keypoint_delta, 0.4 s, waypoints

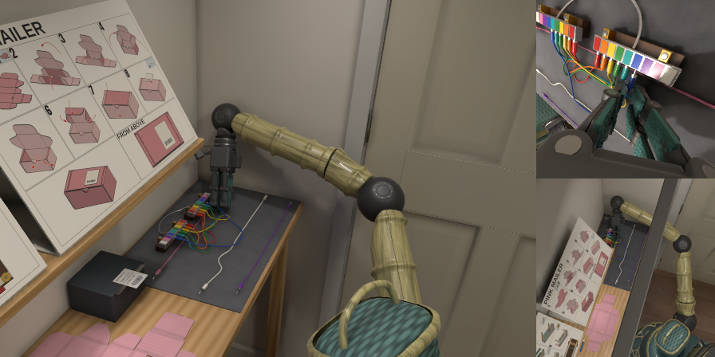R -92 725 1180, -3 87 -50, 25 48 84, 13. Base. Camera 763, 3 48 88, 100 -6 0

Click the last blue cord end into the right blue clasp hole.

R509500496500500501500500501
